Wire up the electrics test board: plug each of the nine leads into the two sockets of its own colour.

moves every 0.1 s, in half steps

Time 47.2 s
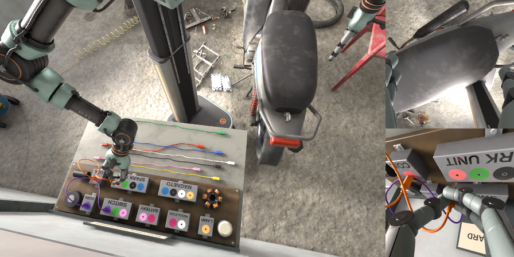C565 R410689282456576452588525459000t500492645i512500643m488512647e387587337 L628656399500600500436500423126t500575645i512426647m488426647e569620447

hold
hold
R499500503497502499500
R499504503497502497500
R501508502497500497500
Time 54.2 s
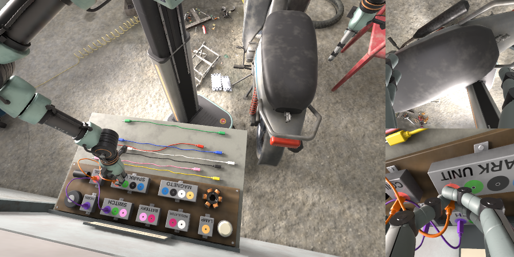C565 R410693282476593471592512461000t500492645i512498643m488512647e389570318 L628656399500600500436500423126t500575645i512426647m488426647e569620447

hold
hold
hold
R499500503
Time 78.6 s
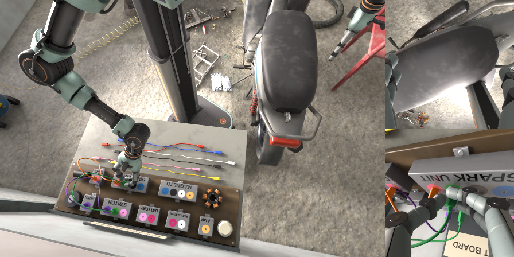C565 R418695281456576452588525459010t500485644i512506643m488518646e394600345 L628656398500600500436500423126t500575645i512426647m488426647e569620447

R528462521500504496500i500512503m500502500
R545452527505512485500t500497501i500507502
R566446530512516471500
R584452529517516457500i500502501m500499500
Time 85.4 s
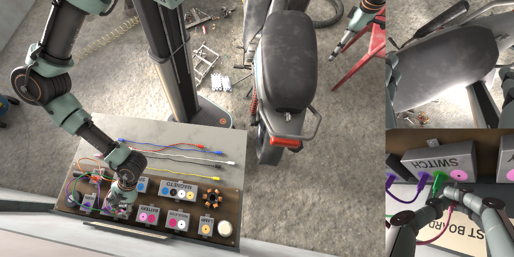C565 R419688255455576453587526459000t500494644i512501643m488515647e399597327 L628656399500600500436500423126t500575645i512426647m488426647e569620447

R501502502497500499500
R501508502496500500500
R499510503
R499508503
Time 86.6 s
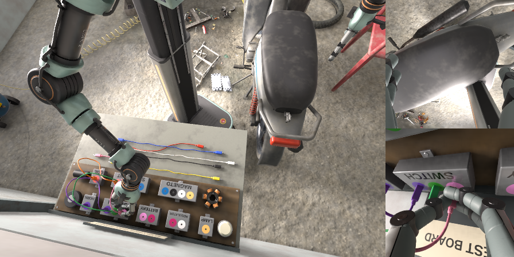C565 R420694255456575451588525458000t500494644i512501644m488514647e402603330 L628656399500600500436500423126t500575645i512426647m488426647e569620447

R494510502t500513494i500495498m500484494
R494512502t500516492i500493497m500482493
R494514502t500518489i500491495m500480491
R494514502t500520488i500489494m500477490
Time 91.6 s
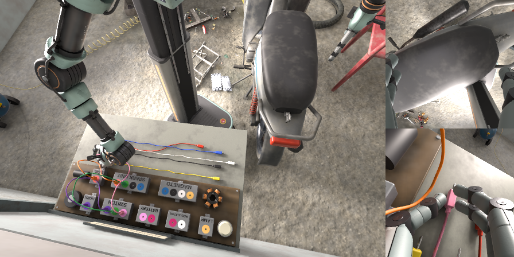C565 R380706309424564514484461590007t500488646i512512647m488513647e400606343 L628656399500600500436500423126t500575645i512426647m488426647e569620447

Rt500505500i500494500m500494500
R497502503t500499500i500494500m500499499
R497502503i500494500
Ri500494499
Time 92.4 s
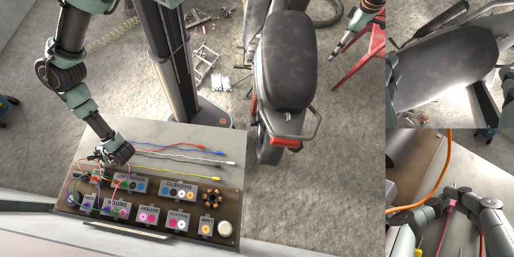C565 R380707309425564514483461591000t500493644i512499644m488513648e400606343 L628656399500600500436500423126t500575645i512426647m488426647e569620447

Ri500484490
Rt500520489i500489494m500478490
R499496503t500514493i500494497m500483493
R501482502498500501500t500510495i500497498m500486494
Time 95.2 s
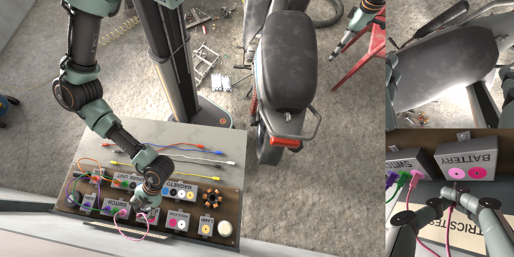C565 R440687251456576453588525459000t500495643i512497643m488514648e413612329 L628656398500600500436500423126t500575645i512426647m488426647e569620447

R496504501t500516492i500493496m500479491
R499498503500500500500t500510495i500497498m500483493
Rt500509496i500498499m500484494
hold
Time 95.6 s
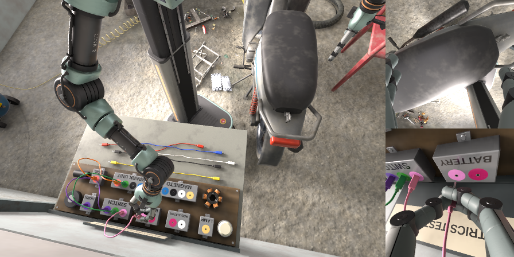C565 R440689251456576452588525459000t500494644i512499644m488514648e413612330 L628656399500600500436500423126t500575645i512426647m488426647e569620447

hold
hold
hold
hold
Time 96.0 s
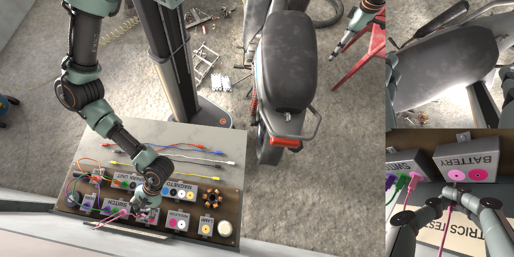C565 R440689251456576452588525459000t500494644i512499644m488514648e413612330 L628656399500600500436500423126t500575645i512426647m488426647e569620447

hold
hold
hold
hold
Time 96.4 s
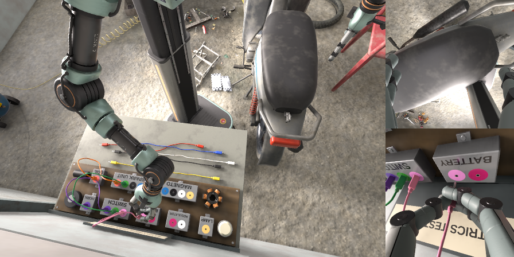C565 R440689251456576452588525459000t500494644i512499644m488514648e413612330 L628656399500600500436500423126t500575645i512426647m488426647e569620447

hold
hold
hold
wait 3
R497502503497500499500
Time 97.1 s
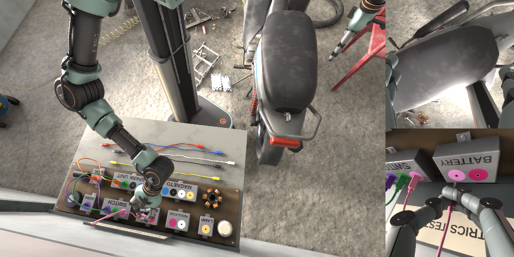C565 R440689251456576452588525459000t500494644i512499644m488514648e413612330 L628656399500600500436500423126t500575645i512426647m488426647e569620447

R497508503497500497500
R497510503
R498508501
R498508501
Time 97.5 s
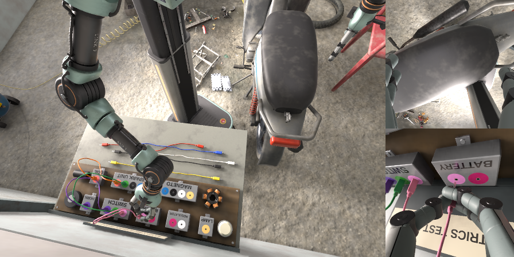C565 R440691251457576451588523458000t500494644i512499644m488514648e413613331 L628656399500600500436500423126t500575645i512426647m488426647e569620447

R499508503
R499508503
R501508502
R499508503
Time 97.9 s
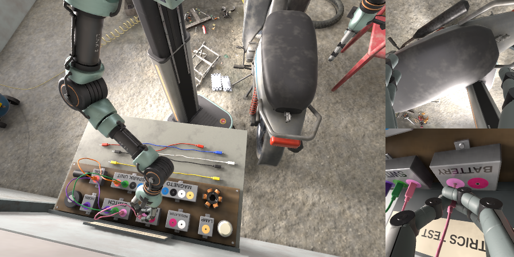C565 R440693251457576451588523458000t500494644i512499644m488514648e415614331 L628656399500600500436500423126t500575645i512426647m488426647e569620447

R497508503
R496510501
R496510501t500511495i500496498m500484493
R496512501t500514493i500493497m500482492
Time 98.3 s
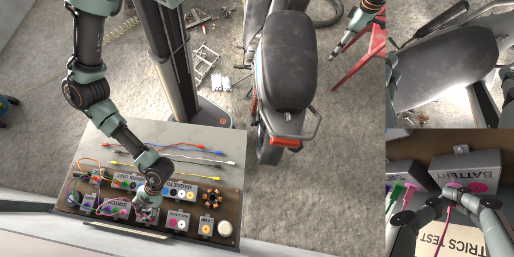C565 R440694251457576451588523458000t500494644i512499644m488514648e416615332 L628656399500600500436500423126t500575645i512426647m488426647e569620447

R494512502t500516491i500491495m500479490
R494514502t500519489i500489494m500477489
R494514502t500522487i500488493m500475488
Rt500524486i500486492m500473487
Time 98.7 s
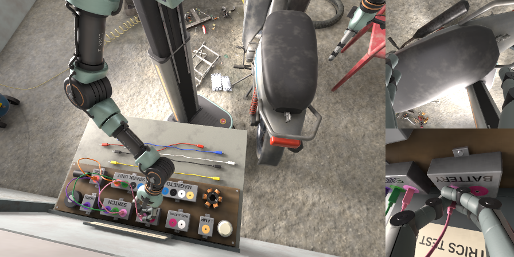C565 R439696251457575450588523458000t500494644i512497643m488513647e417615332 L628656399500600500436500423126t500575645i512426647m488426647e569620447

Rt500524485
Ri500487492
Rm500474487
hold
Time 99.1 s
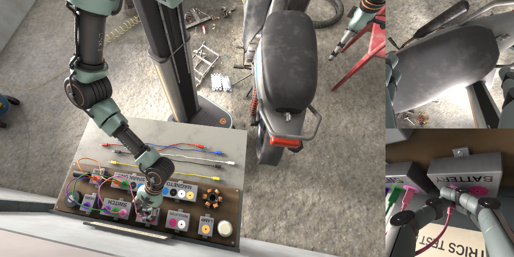C565 R439696251457575450588523458000t500495644i512496643m488513647e417615332 L628656399500600500436500423126t500575645i512426647m488426647e569620447

hold
R496506501
R498500501t500516490i500495496m500480491
R498498501t500500498i500510501m500494496
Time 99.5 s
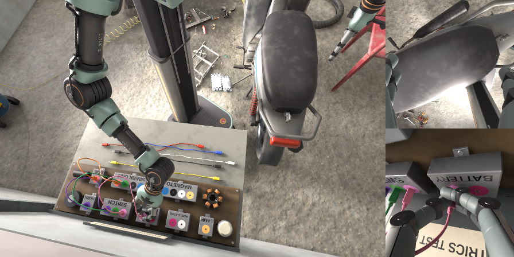C565 R439696251457575450588523458000t500495644i512496643m488513647e417615332 L628656399500600500436500423126t500575645i512426647m488426647e569620447

R499498503t500487501i500521503m500505499
R500494504t500484502i500521503m500507499
R503490507t500484503i500516503m500507500
R510478513t500492501i500509501m500505500
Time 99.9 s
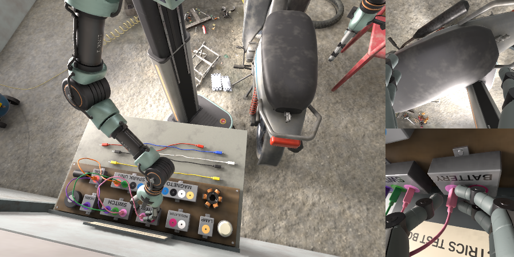C565 R440695251457576451588523458021t500480645i512517646m488519646e416615332 L628656398500600500436500423126t500575645i512426647m488426647e569620447

R515468522t500498500i500504501m500502500
R515452539500504500500t500501500m500499500
R514438557499508503500m500499500
R500432577500514504500
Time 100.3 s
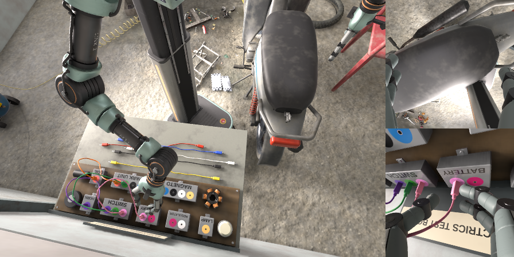C565 R443686259455576452587523456025t500478645i512521647m488520646e411613334 L628656399500600500436500423126t500575645i512426647m488426647e569620447

R485430594500518506500
R464438600500520506500
R449450600501520508500
R433464597504518509500i500499500
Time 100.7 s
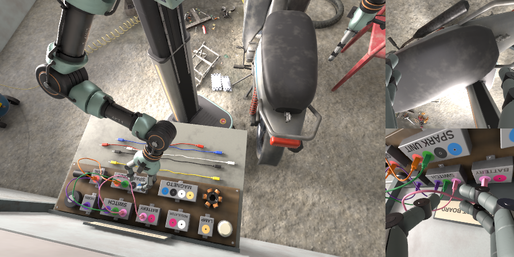C565 R437673279446574459579527445025t500479646i512521647m488520646e401605338 L628656399500600500436500423126t500575645i512426647m488426647e569620447

R419474590503518507500
R404490574503518507500
R395506556502516506500
R388526531503514503500
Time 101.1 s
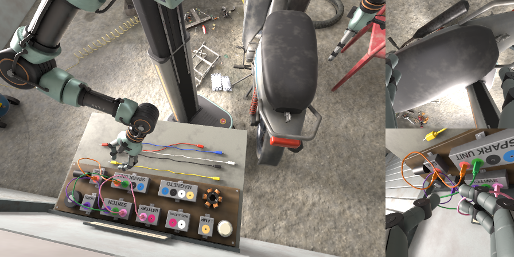C565 R418670295439571466571532437024t500479646i512520647m488520646e389588334 L628656399500600500436500423126t500575645i512426647m488426647e569620447

R387544508502512499500
R398558482502510495500
R415566469501508491500
R438562462500506489500
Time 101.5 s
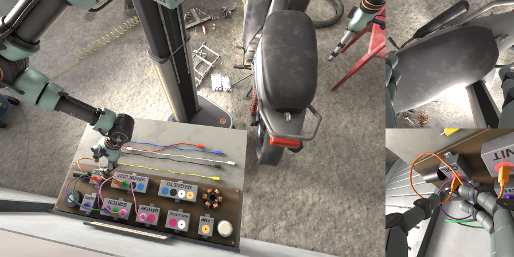C565 R399680294438573471568531433024t500479646i512520647m488520646e386578328 L628656398500600500436500423126t500575645i512426647m488426647e569620447

R455554466500504489500
R473536474501500491500
R483526483
R493512492499500498500
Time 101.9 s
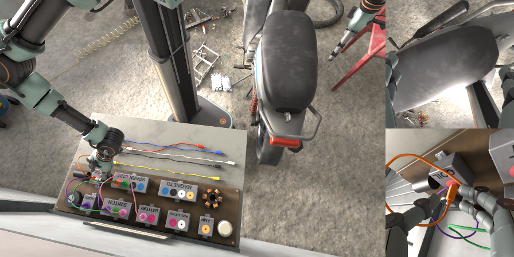C565 R390691287442577473568527432024t500479646i512520647m488520646e387582330 L628656399500600500436500423126t500575645i512426647m488426647e569620447

hold
hold
hold
R493506498t500502500i500498500m500499500
R485512495498498501500t500505500i500495500m500495500
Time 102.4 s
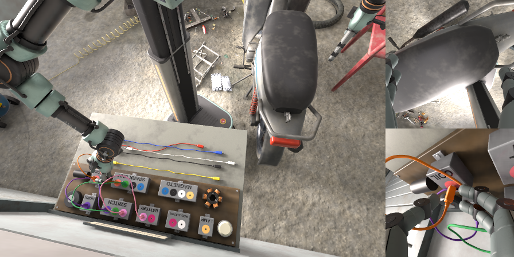C565 R390692286442577473568527432024t500479646i512520647m488520646e387583331 L628656399500600500436500423126t500575645i512426647m488426647e569620447

R483514496t500505500i500495500
R487512499498500501500t500505500i500495500m500495500
Rt500505500i500494500m500495500
R494502502t500505500m500495500
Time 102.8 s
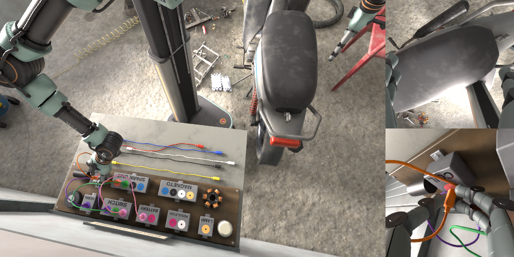C565 R388695285442577472568526432012t500485646i512514647m488515647e387585333 L628656399500600500436500423126t500575645i512426647m488426647e569620447

Rt500505500i500495500m500495500
Rt500505500i500494500m500495500
Rt500501500m500500499
Ri500494500
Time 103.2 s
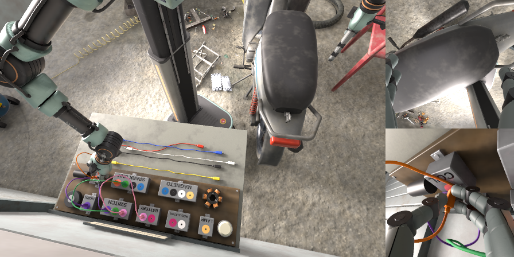C565 R387695285442577472568526432005t500489646i512509647m488512647e387585333 L628656399500600500436500423126t500575645i512426647m488426647e569620447

Rt500499499i500494499m500500499
Ri500494499
Ri500494499m500501500
Rt500501500i500499500m500499500
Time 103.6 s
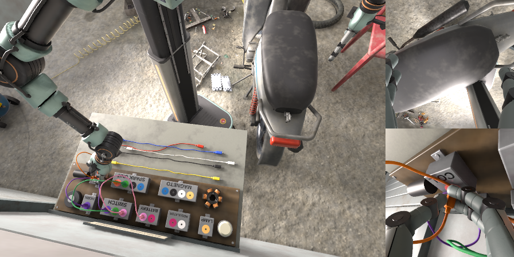C565 R387695285442577472568526432004t500488645i512504647m488513646e387585333 L628656399500600500436500423126t500575645i512426647m488426647e569620447

Rt500511495i500492496m500492497
Rt500521489i500485491m500483493
Rt500527484i500479488m500478490
Ri500483490
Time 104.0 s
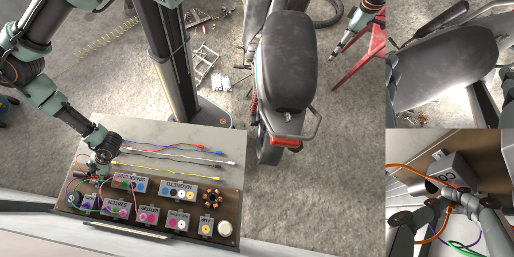C565 R387695285442576472568526432000t500493643i512497643m488513646e387585333 L628656399500600500436500423126t500575645i512426647m488426647e569620447

Rt500523486i500485491
hold
R500496500
R500494500
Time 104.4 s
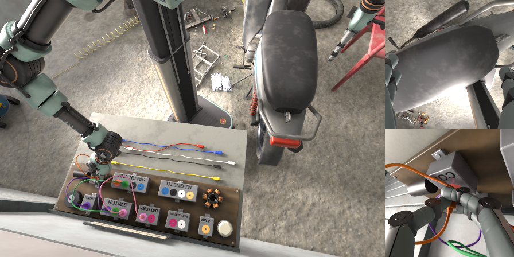C565 R387695285442576472568526431000t500494643i512497643m488513646e387585333 L628656399500600500436500423126t500575645i512426647m488426647e569620447

R501492502
R501488502
R503486501
R501484504
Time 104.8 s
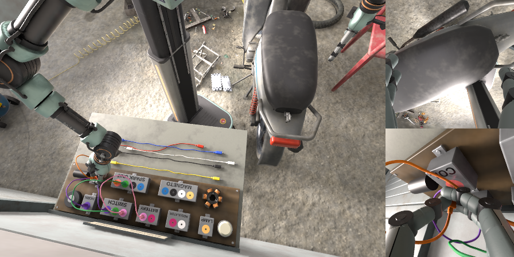C565 R387693285442577472568526432000t500494643i512497643m488513647e387583331 L627656398500600500436500423126t500575645i512426647m488426647e569620447

R501484504
R499486503
R499490503
R499494503
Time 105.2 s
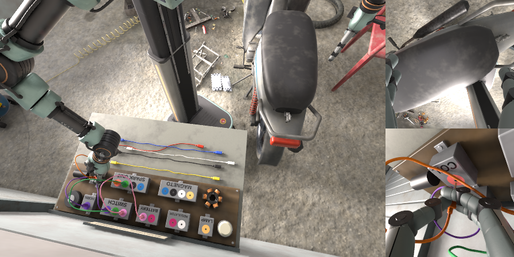C565 R387691285442576472568526432000t500494643i512497643m488513647e387580329 L628656399500600500436500423126t500575645i512426647m488426647e569620447

hold
hold
hold
R498498511
R499500520
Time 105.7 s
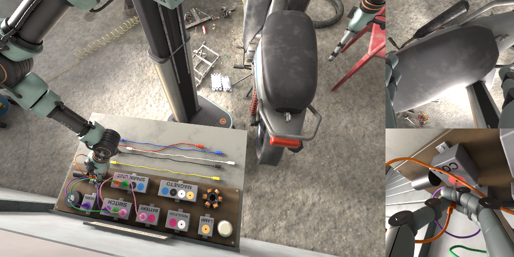C565 R387691286442576472568526432000t500494643i512497643m488513647e386580329 L628656398500600500436500423126t500575645i512426647m488426647e569620447

R499500524
R500500522
R500500515
hold
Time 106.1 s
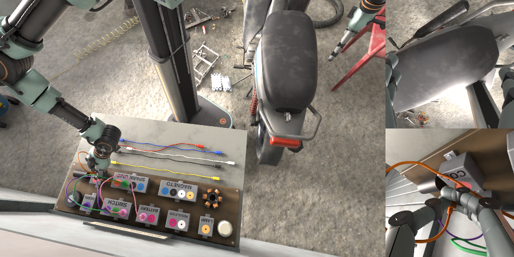C565 R387691290442576472568526432000t500494643i512497643m488513647e386580331 L628656399500600500436500423126t500575645i512426647m488426647e569620447

R498498494
R498498484
R498498477
R497498482
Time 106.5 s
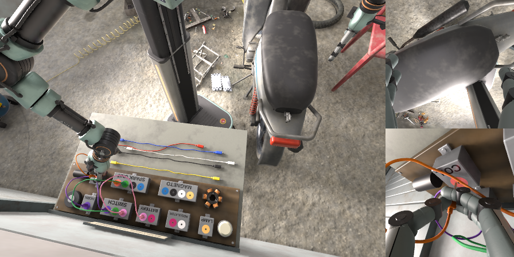C565 R387691286442576472568526432000t500494643i512497643m488513647e386580330 L628656399500600500436500423126t500575645i512426647m488426647e569620447

R498498490
hold
hold
hold
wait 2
